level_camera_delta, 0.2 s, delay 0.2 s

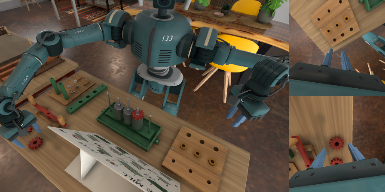R -454 618 334, 0 100 0, -43 0 -90, 70. L 338 446 330, -1 100 -1, -22 1 98, 27. Base. Camera 1475, 3 72 70, 100 -5 0

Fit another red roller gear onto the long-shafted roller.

R498507498500500500500 L500500500 B500500500
